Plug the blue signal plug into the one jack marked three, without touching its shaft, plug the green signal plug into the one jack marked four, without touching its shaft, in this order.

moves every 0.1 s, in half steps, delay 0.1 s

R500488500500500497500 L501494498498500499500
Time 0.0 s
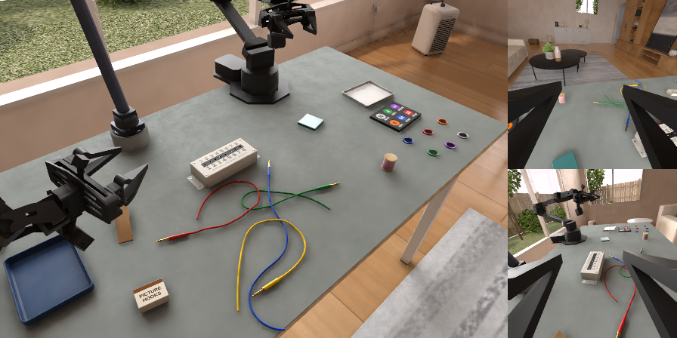C543 R448611373553515583584506446066 L534598471537523410407503463066

L498500490507506495500
L492512475522516490497
L485526456538530483500
L478534442551542477497
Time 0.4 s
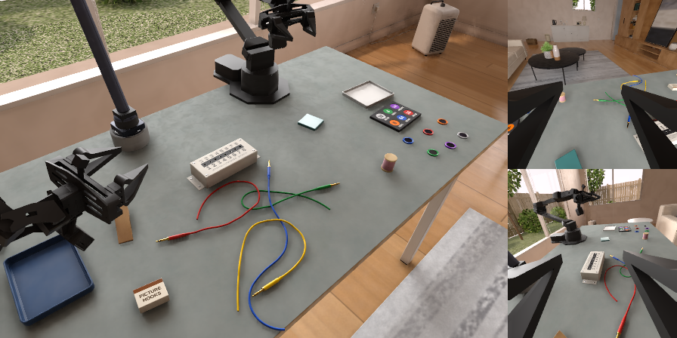C543 R448611373553515583584506446066 L533599469534528410406509467063

L475540434557550473500
L472546431560556472500
L470550430560562470500
L472550431557566470496
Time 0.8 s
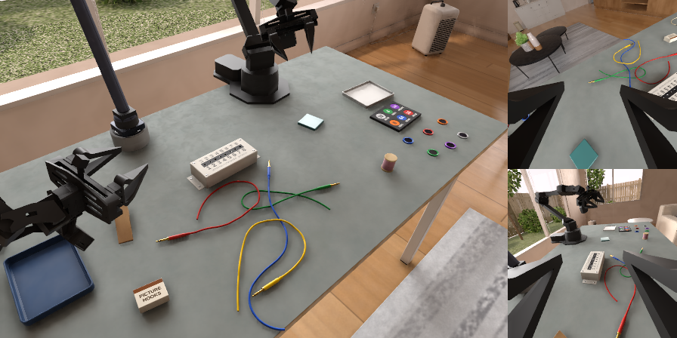C543 R448611373553515583584506446066 L529607460517552416404529498061

L473550433554568470500
L475548434551570470500
L475548437546574471500
L476546438543576471496
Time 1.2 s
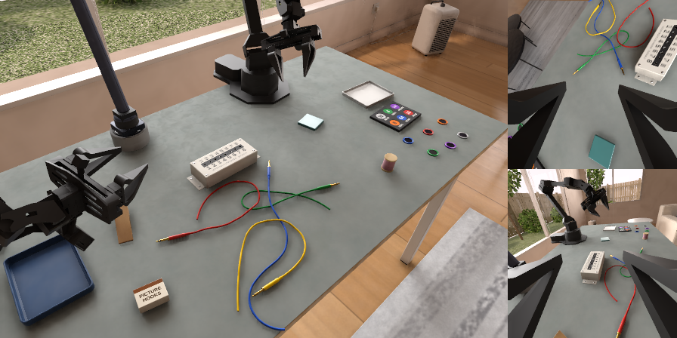C543 R448611373553515583584506446066 L525616451500574433418538543057

L475544440540578474500
L475544440536580476500
L477542441535582477500
L478542442531584479496
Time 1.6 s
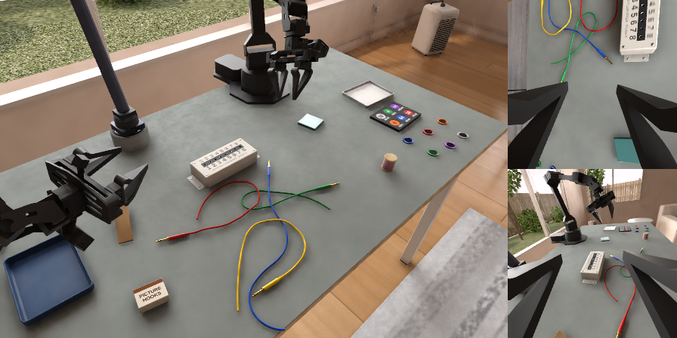C543 R448611373553515583584506446066 L521624443487588454450534580053

L480540443530586481500
L480540446527586484500
L480540449527588486500
L480538452526588488495
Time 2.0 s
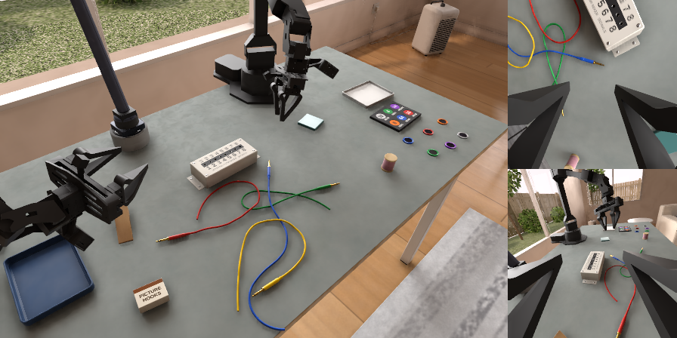C543 R448611373553515583584506446066 L518631435482596478496522598049

L479538453525588492500
L481536455524588494500
L481536458524588497500
L484536460524588497495
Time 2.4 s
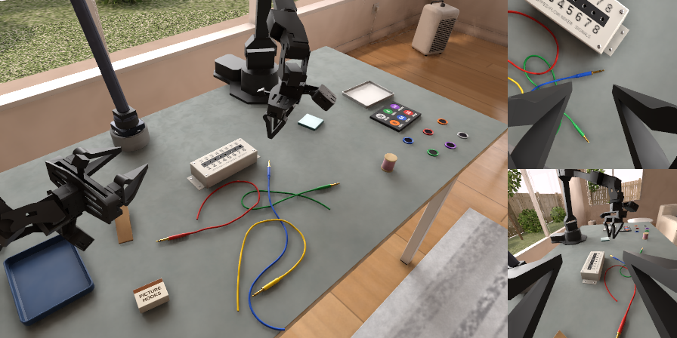C543 R448611373553515583584506446066 L516638429481598502543507590044

L487534463524588499500
L490532465524588502500
L492532467525588505500
L492530469526586506496
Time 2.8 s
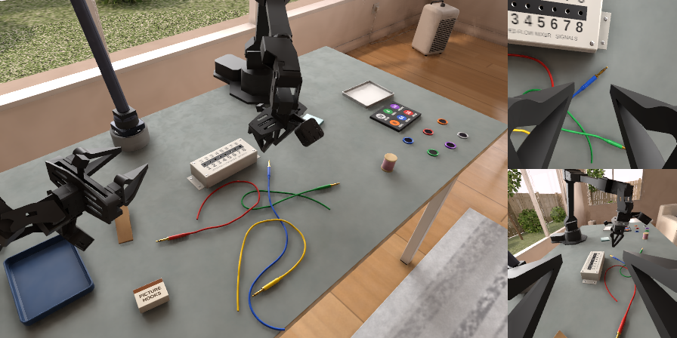C543 R448611373553515583584506446066 L514645424487596523581497559039

L492530475526582509500
L493526478528576510500
L494520482525566511500
L496514483521554510500
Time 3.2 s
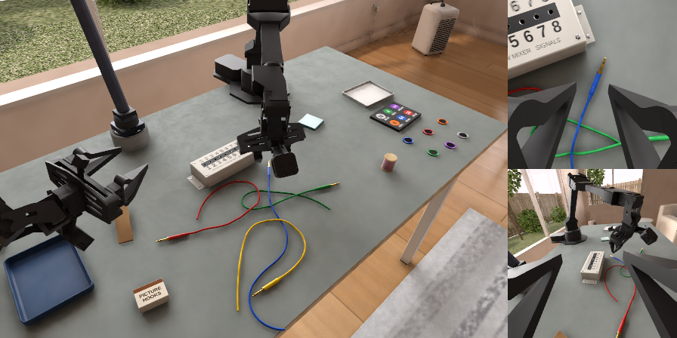C543 R448611373553515583584506446066 L513651420497591542598496517035

L498506487515536507500
L499498492507520504500
hold
hold
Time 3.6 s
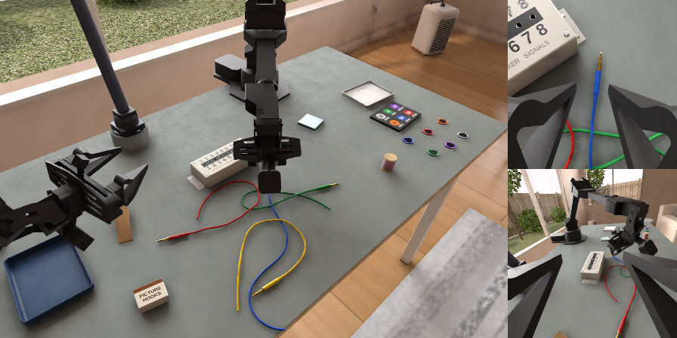C543 R448611373553515583584506446066 L513653419502586550600500497035

L500490494497502500488
L506502502497506500500
L512516508497510500492
L513532509498510499500
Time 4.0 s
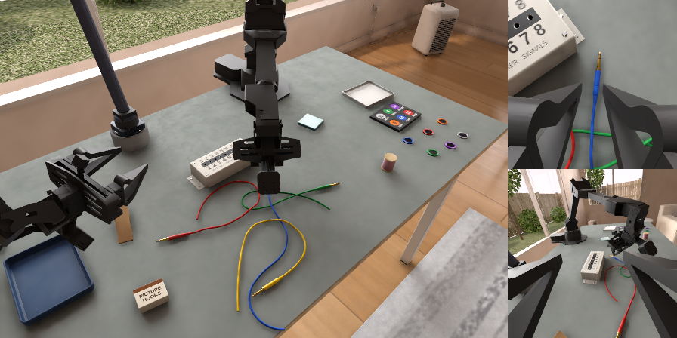C543 R448611373553515583584506446066 L513654420502586551600500495021

L512536508498508499500
L509532502
L506528500
L504516498
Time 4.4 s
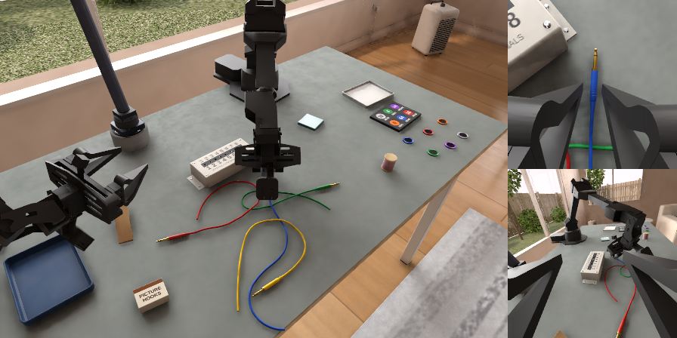C543 R448611373553515583584506446066 L514660421505586551600499491021

hold
hold
L503504500497500500479
hold
hold
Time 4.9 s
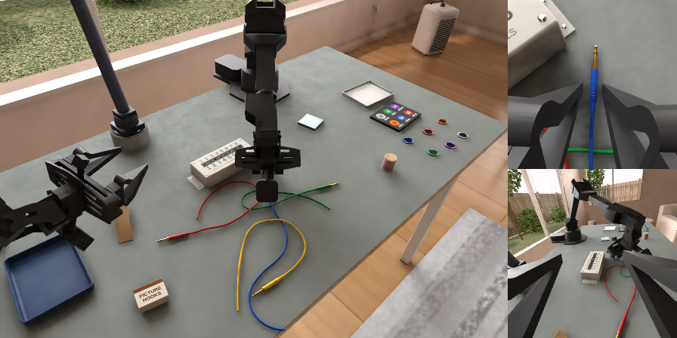C543 R448611373553515583584506446066 L514661421505586551600500491019

L514502499
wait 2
L514492499
L511474496
L507450495495498496500
L502420491493498496500
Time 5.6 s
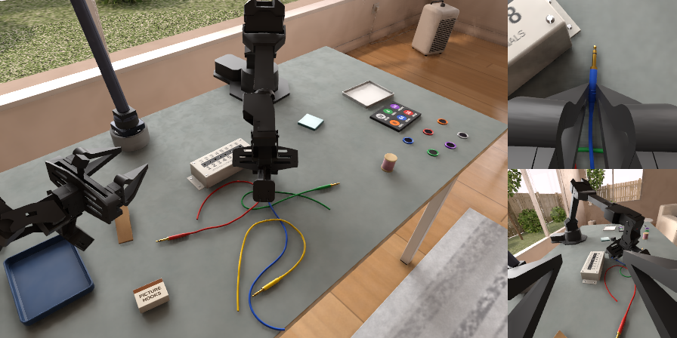C543 R448611373553515583584506446066 L513661421504586550600501490007

L493400486488498498500
L487386481
L486392483483500499500
hold
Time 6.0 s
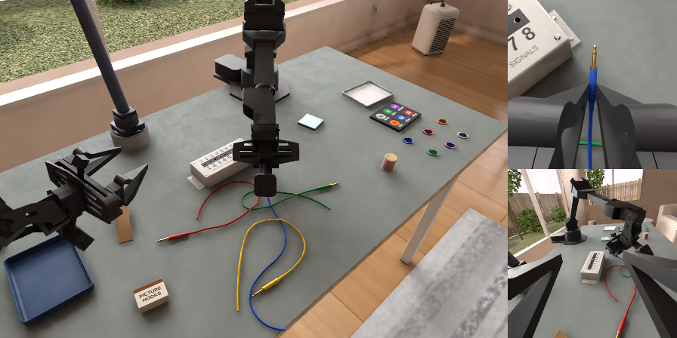C543 R448611373553515583584506446066 L513655421505585552600500491007

L492436488
L496448489
hold
hold
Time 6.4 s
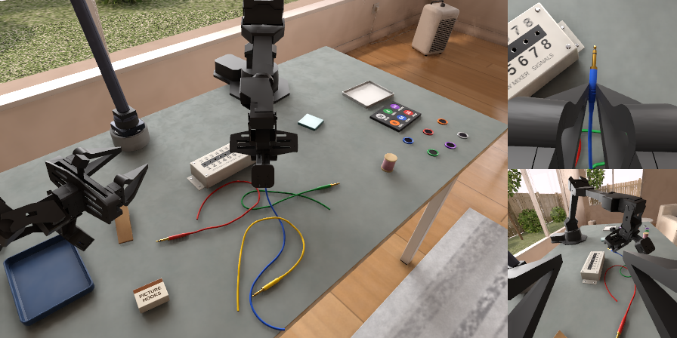C543 R448611373553515583584506446066 L512650421505586551600499491007

L493448489484506513500
L489440491478512526500
L484432491471520544500
L481430497466524552500
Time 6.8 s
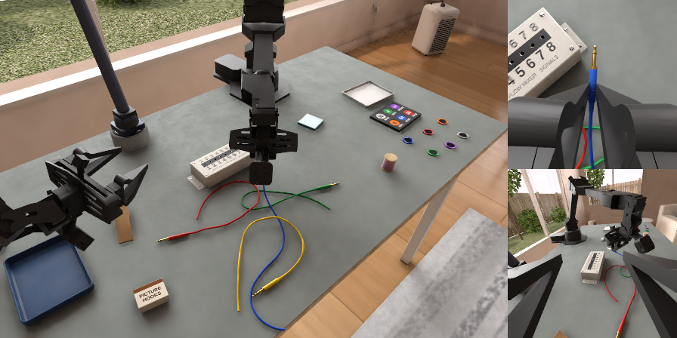C543 R448611373553515583584506446066 L510648420500588548599507487007

L477432499462526557500
L473432501459528557500
L472436502456528557500
L468438504454528558500
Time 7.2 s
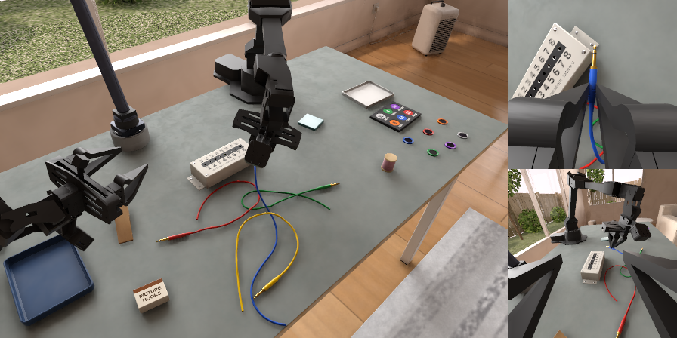C543 R448611373553515583584506446066 L507643421479591537589533470007

L466440506449526557500
L464442506448524555500
L462444507445520553500
L461446509443518551500
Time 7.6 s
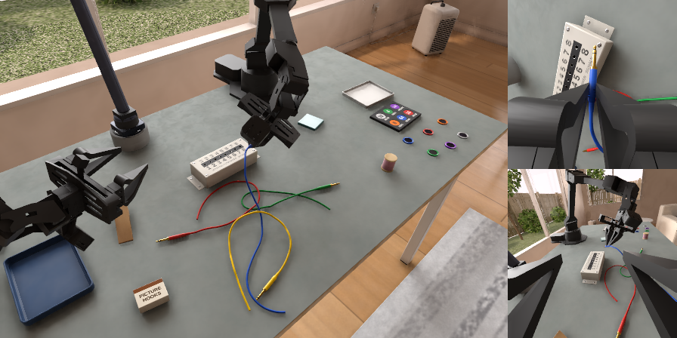C543 R448611373553515583584506446066 L501640422455586523569550448007

L459448508439516550500
L455450507436512548500
L455456507433508545500
L454460505431504541500
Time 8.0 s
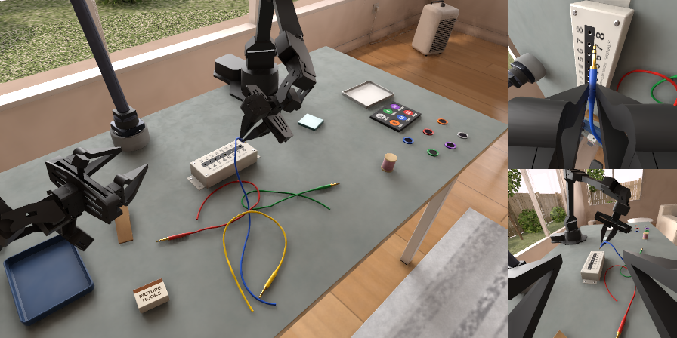C543 R448611373553515583584506446066 L495637424434575505549549428007

L455466504428500536500
L455472501426496529500
L457478498428492520500
L463484495433488514500
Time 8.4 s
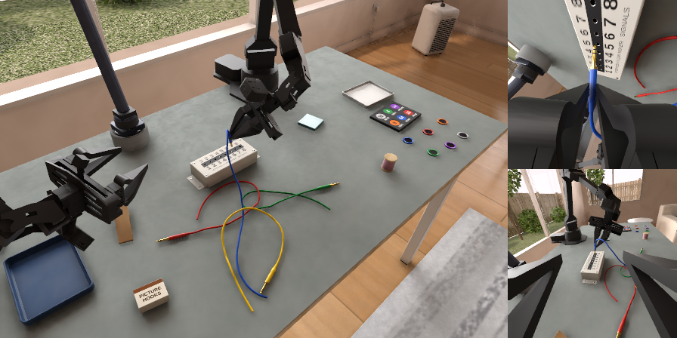C543 R448611373553515583584506446066 L488636425420558483539528412007

L468486491445488506500
L474488491458490503500
L482484493
L488480495483496501500
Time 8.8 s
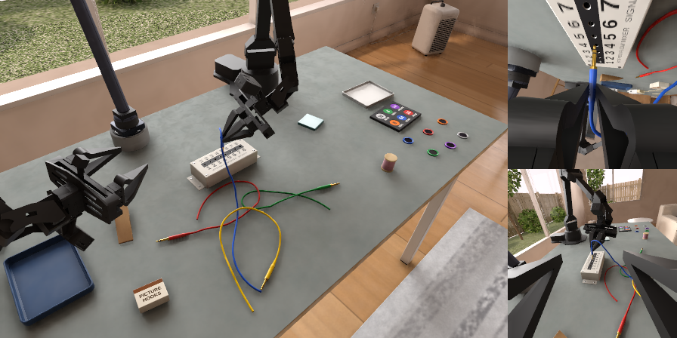C543 R448611373553515583584506446066 L483638425419548465543506410007

hold
hold
hold
hold
